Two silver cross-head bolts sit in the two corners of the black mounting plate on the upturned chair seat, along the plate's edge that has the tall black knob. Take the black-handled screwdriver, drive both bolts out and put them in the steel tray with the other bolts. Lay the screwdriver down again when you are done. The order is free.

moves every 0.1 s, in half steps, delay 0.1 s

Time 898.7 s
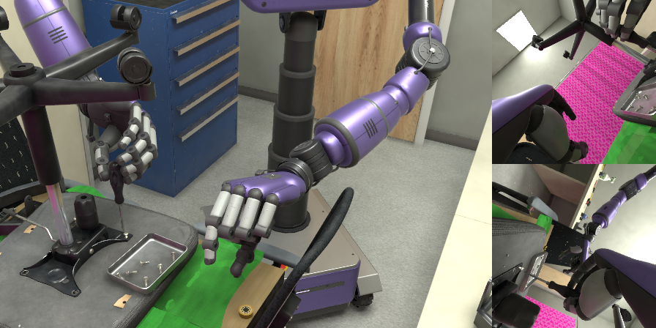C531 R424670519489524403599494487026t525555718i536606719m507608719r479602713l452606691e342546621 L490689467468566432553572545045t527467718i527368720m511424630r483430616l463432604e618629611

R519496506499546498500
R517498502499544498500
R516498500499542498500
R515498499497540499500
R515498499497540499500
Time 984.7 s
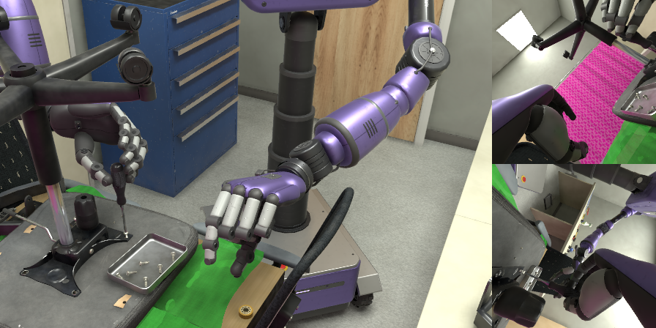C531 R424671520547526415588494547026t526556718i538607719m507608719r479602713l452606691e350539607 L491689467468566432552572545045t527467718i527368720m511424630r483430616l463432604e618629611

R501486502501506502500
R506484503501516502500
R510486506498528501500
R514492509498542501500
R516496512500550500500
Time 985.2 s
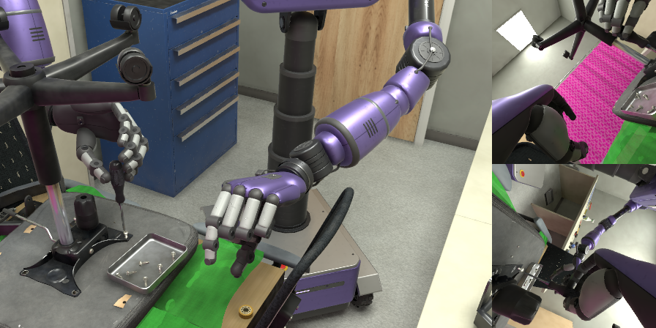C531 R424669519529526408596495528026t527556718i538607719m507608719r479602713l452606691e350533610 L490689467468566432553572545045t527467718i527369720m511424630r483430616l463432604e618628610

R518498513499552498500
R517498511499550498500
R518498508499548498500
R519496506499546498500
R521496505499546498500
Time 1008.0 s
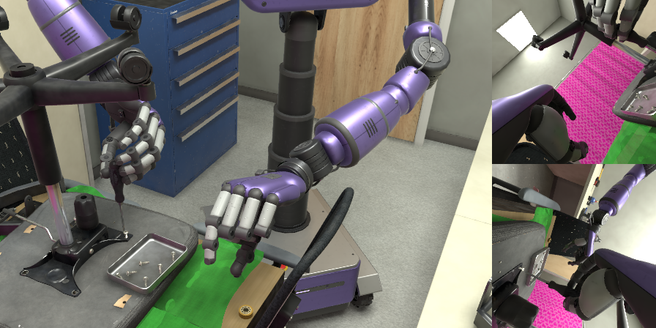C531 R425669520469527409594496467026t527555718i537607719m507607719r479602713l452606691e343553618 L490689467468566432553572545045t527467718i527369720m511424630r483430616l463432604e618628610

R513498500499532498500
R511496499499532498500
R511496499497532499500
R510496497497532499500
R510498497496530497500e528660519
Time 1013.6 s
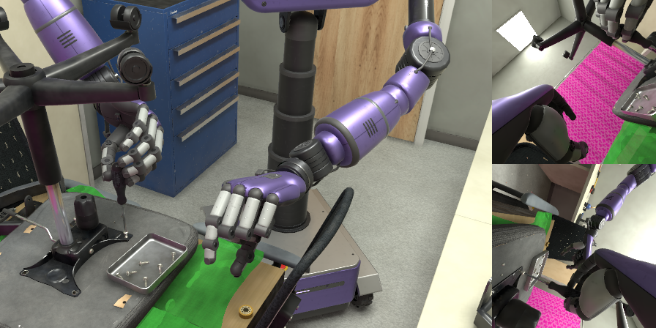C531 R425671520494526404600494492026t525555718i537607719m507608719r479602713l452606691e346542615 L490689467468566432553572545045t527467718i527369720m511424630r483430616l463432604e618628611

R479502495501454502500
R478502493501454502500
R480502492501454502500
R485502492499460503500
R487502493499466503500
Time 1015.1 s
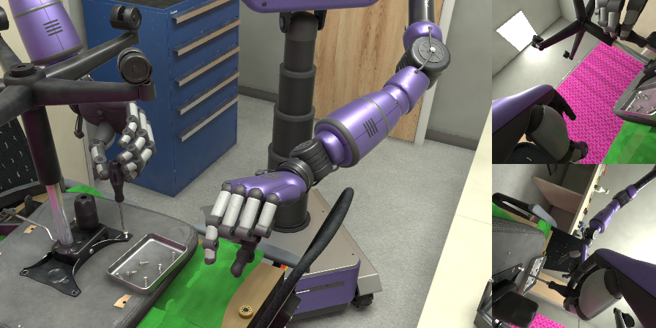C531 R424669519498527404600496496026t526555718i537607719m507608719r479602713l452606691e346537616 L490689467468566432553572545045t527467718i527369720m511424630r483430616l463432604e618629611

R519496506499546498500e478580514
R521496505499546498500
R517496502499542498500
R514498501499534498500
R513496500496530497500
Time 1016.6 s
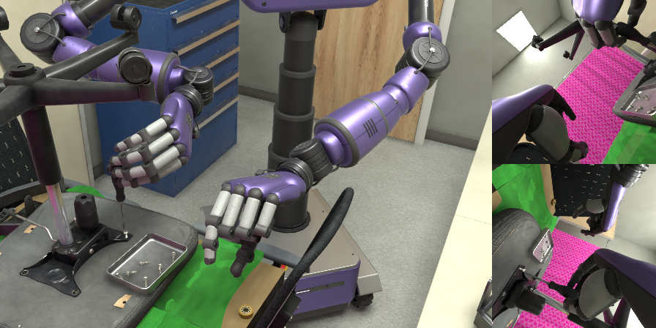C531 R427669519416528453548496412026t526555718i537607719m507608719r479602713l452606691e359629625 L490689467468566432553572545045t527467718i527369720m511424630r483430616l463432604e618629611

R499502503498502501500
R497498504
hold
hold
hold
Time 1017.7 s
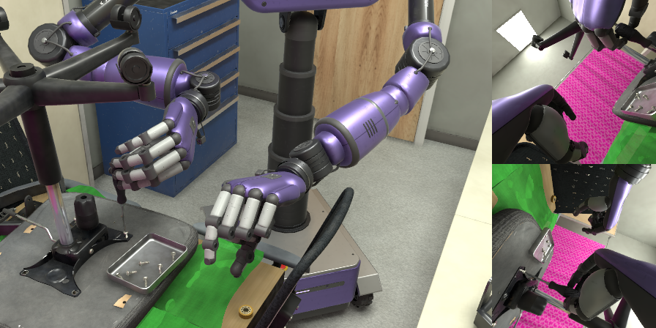C531 R427671519416527454547495412026t526555718i537607719m507608719r479602713l452606691e361632625 L490689467468566432553572545045t527467718i527369720m511424630r483430616l463432604e618629611

hold
hold
hold
hold
hold
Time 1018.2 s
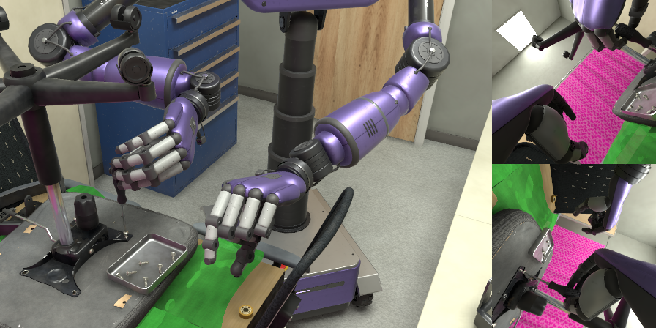C531 R427671519416527454547495412026t526555718i537607719m507608719r479602713l452606691e360632625 L490689467468566432553572545045t527467718i527369720m511424630r483430616l463432604e618629611

hold
R499496503
R499494503
R498494501
hold
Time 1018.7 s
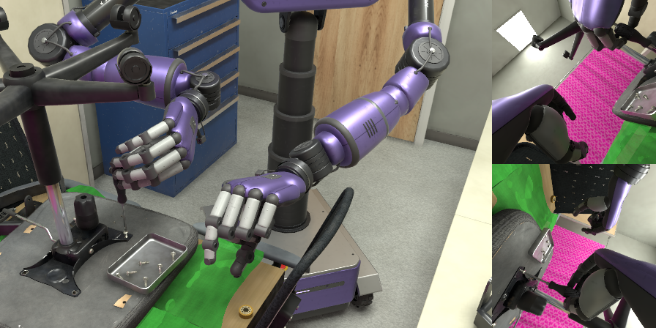C531 R427670519416527454547495412026t526555718i537607719m507608719r479602713l452606691e360631625 L490689467468566432553572545045t527467718i527369720m511424630r483430616l463432604e618629611

R500496500
hold
hold
hold
R498500501t504527492m500492497
R497500499
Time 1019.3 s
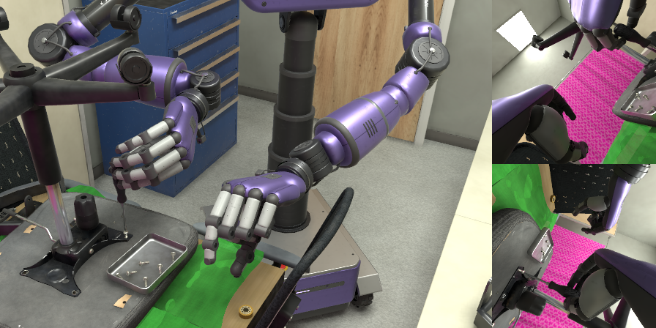C531 R427670519416527454547495412026t526555718i537607719m507608719r479602713l452606691e361631625 L490689467468566432553572545045t527467718i527369720m511424630r483430616l463432604e618629611

R497504499
R498506501
hold
hold
hold
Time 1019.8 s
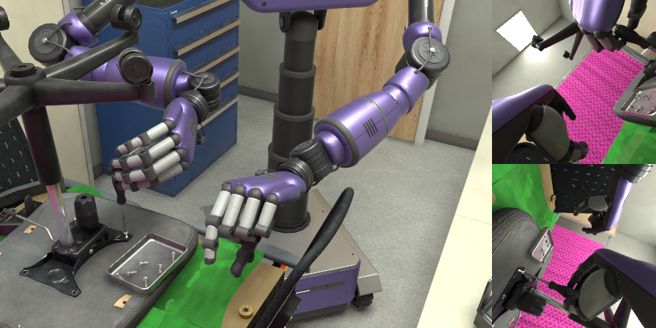C531 R427671518416527454547495412026t526555718i537607719m507608719r479602713l452606691e361632625 L490689467468566432553572545045t527467718i527369720m511424630r483430616l463432604e618629611

hold
hold
hold
R499498503
R500494504
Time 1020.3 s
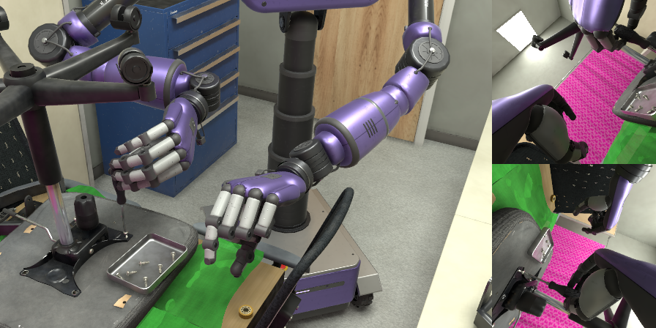C531 R427670518416527454547495412026t526555718i537607719m507608719r479602713l452606691e361632625 L490689467468566432553572545045t527467718i527369720m511424630r483430616l463432604e618629611

hold
R498496505
hold
hold
hold
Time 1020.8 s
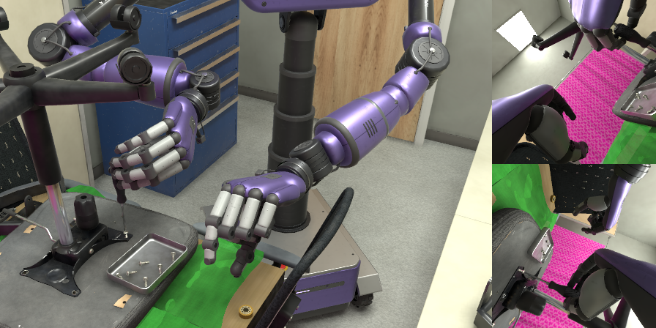C531 R427670519416527454547495412026t526555718i537607719m507608719r479602713l452606691e360631625 L490689467468566432553572545045t527467718i527369720m511424630r483430616l463432604e618629611

R499502503
R499506503
R499506503
hold
hold
hold
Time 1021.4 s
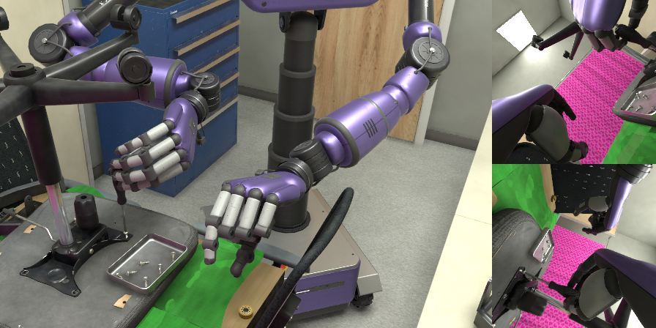C531 R427671519416527454547495412026t526555718i537607719m507608719r479602713l452606691e361632625 L490689467468566432553572545045t527467718i527369720m511424630r483430616l463432604e618629611

R496500502
R496500502500496500500
R494502506500484500500
R492504511500472500500
R490504512500466500500
R490504510500466500500
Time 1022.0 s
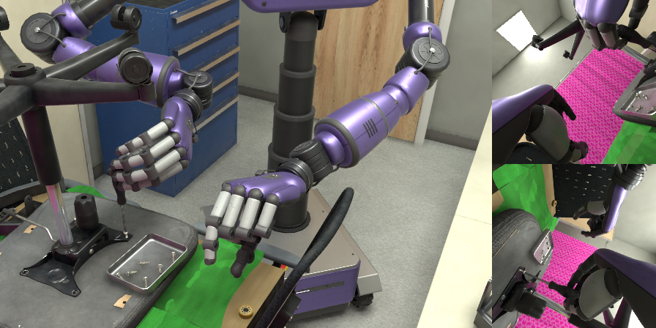C531 R427671519423527442559495419026t526555718i537607719m507608719r479602713l452606691e350615627 L490689467468566432553572545045t527467718i527369720m511424630r483430616l463432604e618629611

R489502508502466499500
R487502509502466499500
R487502509502468499500
R486502508501468502500
R485502506501466502500
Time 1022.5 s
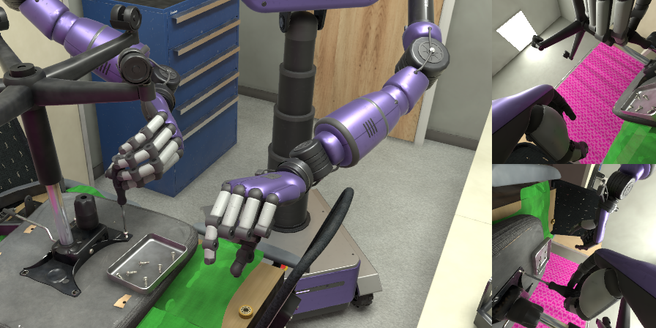C531 R427671519446527420582494443026t525555718i537606719m507608719r479602713l452606691e341576622 L490689468468566432553572545045t527467718i527369720m511424630r483430616l463432604e618629611

R485502506503466501500
R482502505503464501500t506527492i499480493e511406478
R481502503501458502500e512414484
R479502502501454502500
R478502501501452502500
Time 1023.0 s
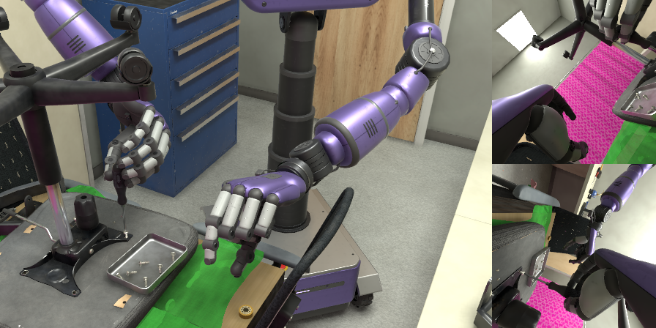C531 R426671520481526405598494479026t525555718i537606719m507608719r479602713l452606691e345545614 L490689467468566432553572545045t527467718i527369720m511424630r483430616l463432604e618629611

R481502499501452502500
R480502497502454504500
R481502494502456504500
R483502493501456502500
R486504494501460502500
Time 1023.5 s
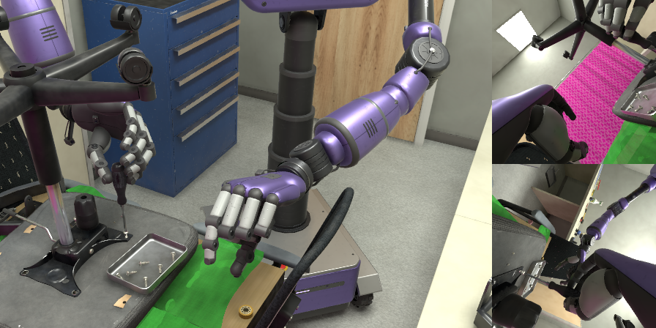C531 R425671520527527407596495526026t526555718i537607719m507608719r479602713l452606691e349536610 L490689468468566432553572545045t527467718i527369720m511424630r483430616l463432604e618629611

R488504495501466502500
R492498498499480503500
R497490499
R504486503500510500500
R507486505500520500500
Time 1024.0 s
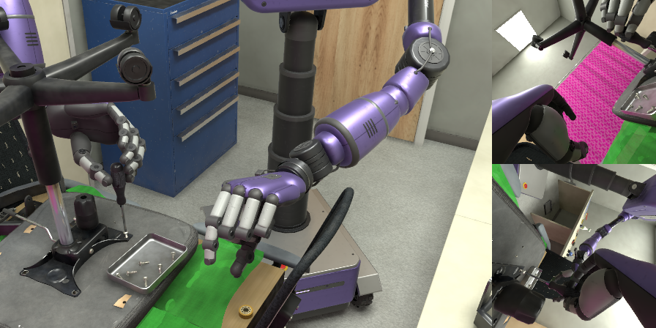C531 R424670519546527416588495547026t526555718i537607719m507608719r479602713l452606691e350536608 L490689467468566432553572545045t527467718i527369720m511424630r483430616l463432604e618629611

R511488508498532501500
R515492510498546501500
R517496511500552500500e485514524
R516498514499550498500e482534521
R517498511499548498500e480550518
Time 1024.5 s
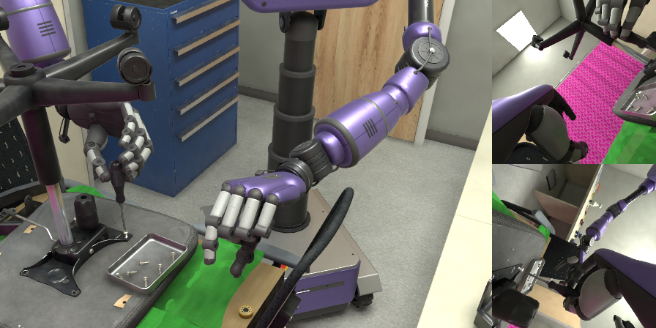C531 R424669519510528404599496510026t527555718i537607719m507607719r479602713l452606691e348535614 L490689467468566432553572545045t527467718i527369720m511424630r483430616l463432604e618629611

R518496508499548498500
R519496506501546497500
R518496504498546496500
R517498502498540496500
R514498501499532498500
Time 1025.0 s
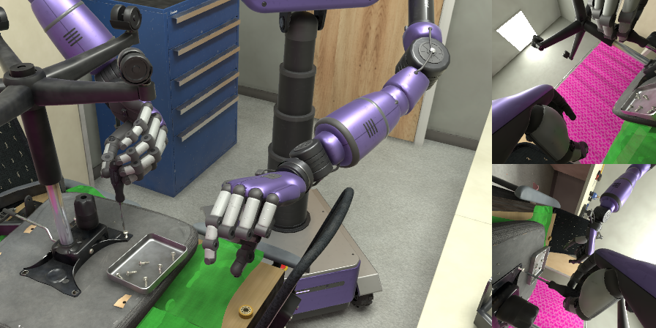C531 R425669520465528411593496462026t527555718i537607719m507607719r479602713l452606691e342556618 L491689467468566432553572545045t527467718i527369720m511424630r483430616l463432604e618629611

R512496501499528498500
R511494499496528497500
R508496498496530497500e504650529
R508498498497530499500e515662533 Le486494499
R504498500497532499500
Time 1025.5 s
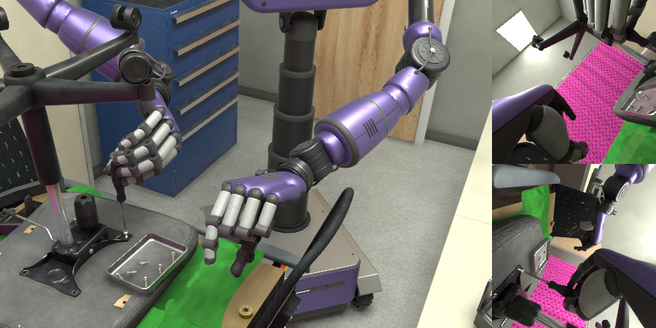C531 R426669520440528425577496437026t527555718i537607719m507607719r479602713l452606691e342588624 L490689467468566432553572545045t527467718i527369720m511424630r483430616l463432604e618629611

R507494496496530500500
R507496496497528499500
R508498494497530499500
R508500494497532499500
R507502496498526501500
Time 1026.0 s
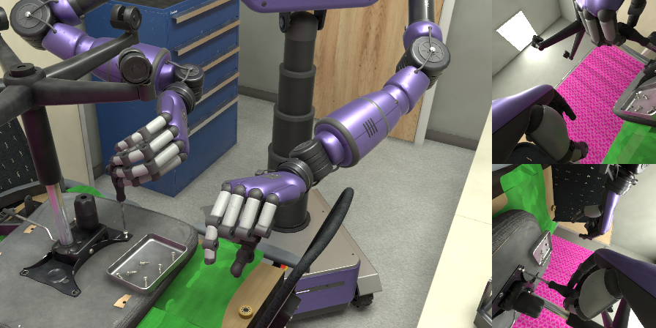C531 R427669519420529447555496416026t527555718i537607719m507607719r479602713l452606691e356626627 L490689468468566432553572545045t527467718i527369720m511424630r483430616l463432604e618628610

R504502500496514502500
R499502503
hold
R499500503
hold
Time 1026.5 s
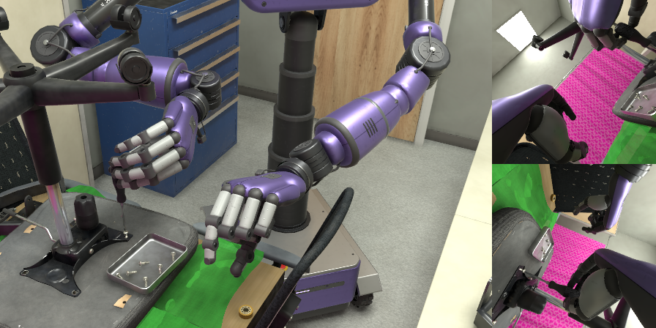C531 R427670519415527454546495411026t527555718i537607719m507607719r479602713l452606691e361633627 L490689467468566432553572545045t527467718i527369720m511424630r483430616l463432604e618628610

hold
hold
hold
R500500504
R500502504
R499506503
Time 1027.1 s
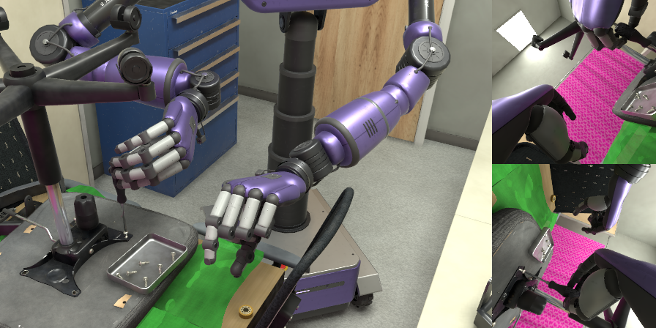C531 R427670520415527454547495412026t527555718i537607719m507607719r479602713l452606691e361633627 L490689467468566432553572545045t527467718i527369720m511424630r483430616l463432604e618628610

hold
R499500503
hold
hold
R494502506500486500500
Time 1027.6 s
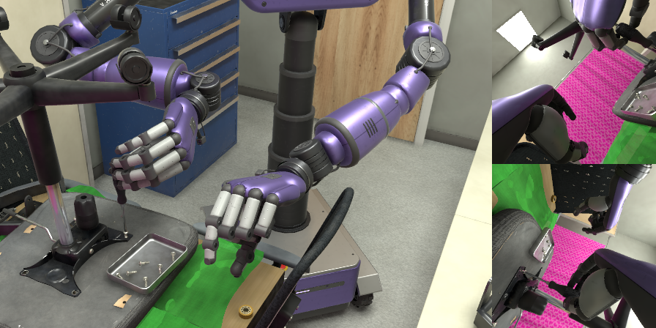C531 R427671520415527454547495412026t527555718i537607719m507607719r479602713l452606691e361633627 L490689467468566432553572545045t527467718i527369720m511424630r483430616l463432604e618628610

R493504508500474500500t503527492
R488504511500468500500
R488504511502466499500
R489502508502466499500
R487502509502468499500
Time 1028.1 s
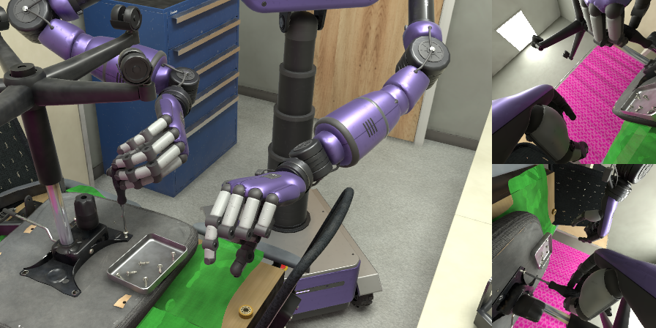C531 R427671520432527432570494429026t526555718i537607719m507608719r479602713l452606691e345602627 L490689467468566432553572545045t527467718i527369720m511424630r483430616l463432604e618628610

R484502508503468501500
R485502506503468501500
R487502505503470501500
R485502506503470501500
R482502505501466502500
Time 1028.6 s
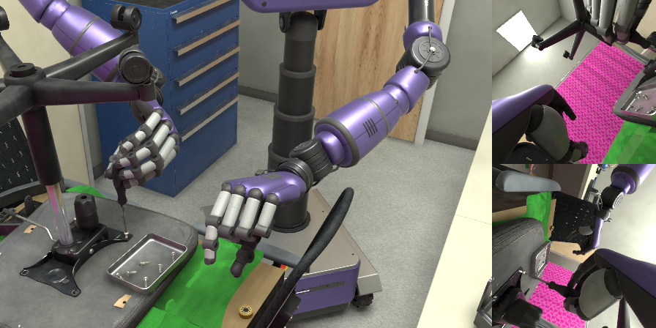C531 R427671520458527414589494454026t526555718i537607719m507608719r479602713l452606691e342564618 L490689467468566432553572545045t527467718i527369720m511424630r483430616l463432604e618628610

R480502504501460502500e511406483
R479502502502456504500
R477502499502454504500
R477502499502454504500
R478502496502454504500
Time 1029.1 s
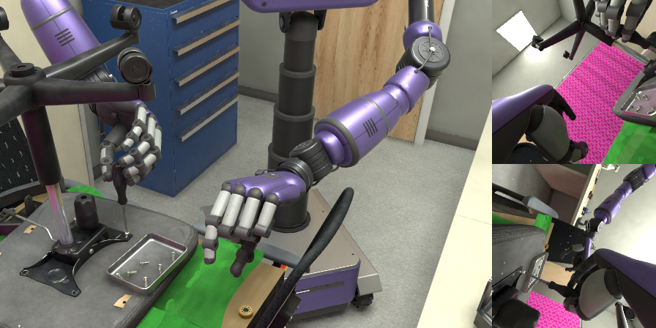C531 R425671520500526404600494498026t526555718i537607719m507608719r479602713l452606691e347539613 L490689467468566432553572545045t527467718i527369720m511424630r483430616l463432604e618628610

R479502495502454504500
R480502492502456504500
R482502492501458502500
R485502492499464503500
R488502495499472503500
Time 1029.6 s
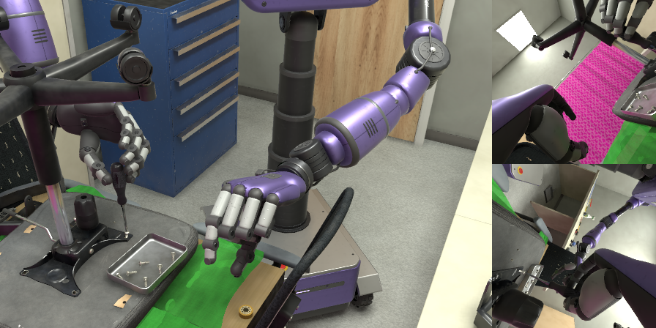C531 R424671519541527413591494541026t526555718i537607719m507608719r479602713l452606691e350537609 L491689467468566432553572545045t527467718i527369720m511424630r483430616l463432604e618628610

R495494498500486504500
R498486501499500503500
R505484504501514502500
R508486507500524500500
R513490507498538501500
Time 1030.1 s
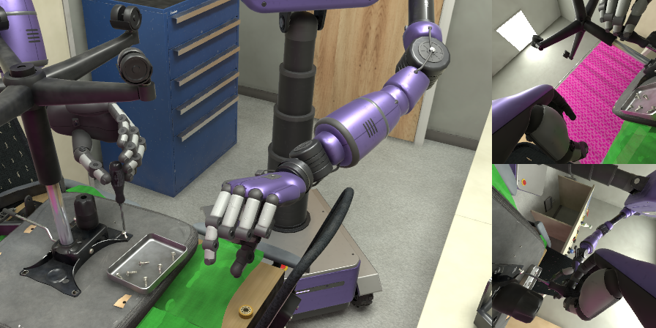C531 R424669519539528412592495539026t526555718i537607719m507608719r479602713l452606691e351534608 L490689467468566432553572545045t527467718i527369720m511424630r483430616l463432604e618628610

R515496510498550501500
R518498513499552498500e483522523
R518496513499550498500
R516498509499548498500
R517498507501546497500
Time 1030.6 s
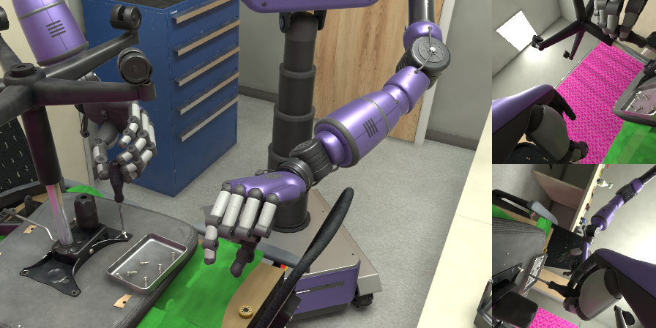C531 R424669519492527404599496491026t526555718i537607719m507608719r479602713l452606691e347538615 L490689467468566432553572545045t527467718i527369720m511424630r483430616l463432604e618628610

R519496506501546497500
R520494503499544498500
R517498502499538498500
R512496501496534497500t504527492m500492496
R509496500496530497500
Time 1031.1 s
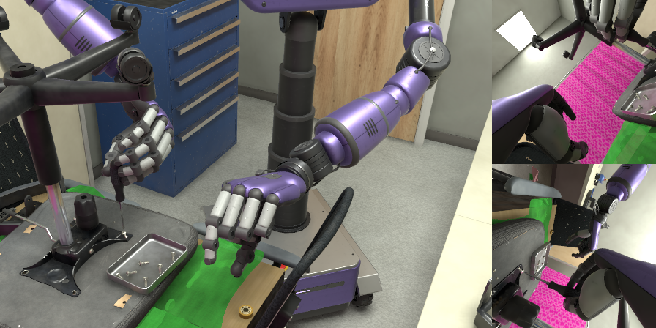C531 R425669520453528416587496451026t526555718i537607719m507607719r479602713l452606691e342564619 L490689467468566432553572545045t527467718i527369720m511424630r483430616l463432604e618628610

R511496499496530497500
R510496497497532499500e512658523
R510498497497532499500
R507498496497530499500
R507498496497530499500
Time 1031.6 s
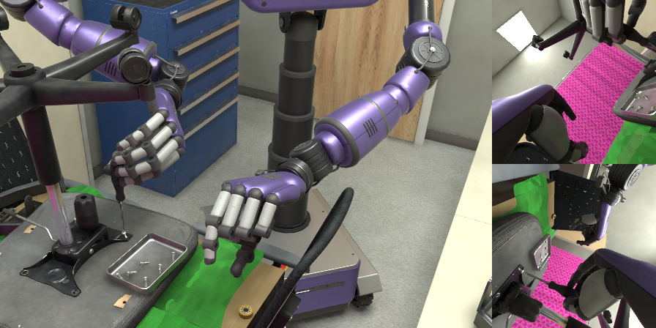C531 R426669520430528434568496426026t526555718i537607719m507607718r479602713l452606691e346600624 L490689467468566432553572545045t527467718i527369720m511424630r483430616l463432604e618628610

R506498494497532499500
R509500495496532500500
R507502496496528502500
R504504500498516501500
R501502502
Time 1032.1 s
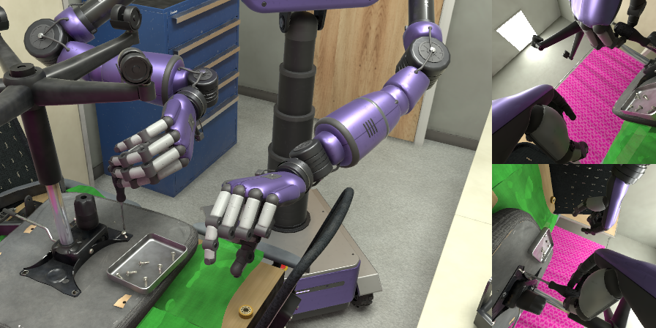C531 R427670519415528455546496411026t526555718i537607719m507607718r479602713l452606691e360631624 L490689467468566432553572545045t527467718i527369720m511424630r483430616l463432604e618628610

hold
hold
hold
hold
hold
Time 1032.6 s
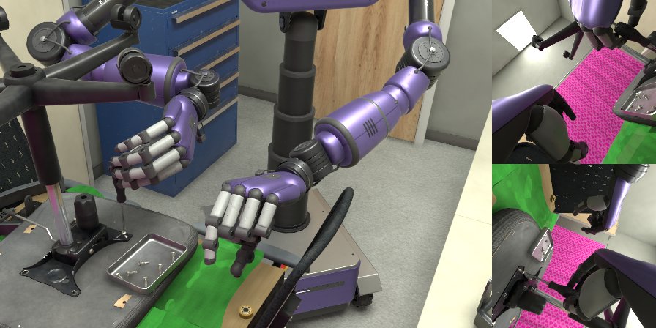C531 R427670519416528454547495412026t526555718i537607719m507607718r479602713l452606691e360630624 L490689467468566432553572545045t527467718i527369720m511424630r483430616l463432604e618628610

R499496503 L500488509
R499486503e517518511 L502478508e481508515
R499470503e523520531 L501460506e475504525
R499452503e527514538 L500444509e475490525
R500444504e527510538 L502434512e482480521
R499446503e528506535 L504438512e484476517
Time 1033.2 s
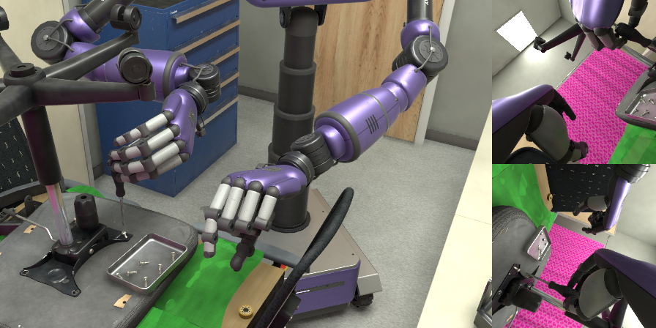C531 R427662519415528455546496411026t526555718i537607719m507607718r479602713l452606691e362631633 L490681467468566432553572545045t527467718i527369720m511424630r483430616l463432604e616626615

R499452503e529504530 L503440510e482476517
R499458503e529502525 L499446512e477476517
R500458504e533504528 L501446511e477476517
R499458503e537506530 L501446511e475476518
R500460504e542512536 L501446511e474476519
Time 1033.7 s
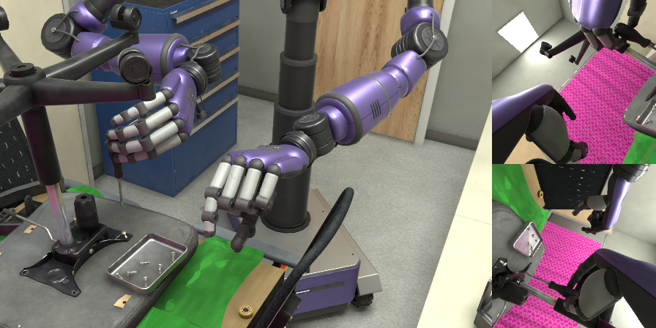C531 R427650519416529455546496411026t526555718i537607719m507607718r479602713l452606691e367628643 L491669467468566432553572545045t527467718i527369720m511424630r483430616l463432604e615618618

R500468504e548516543 L501454511498500501500e468480521
R500484504e551530545 L501470511e468492521
Re542532528
hold
hold
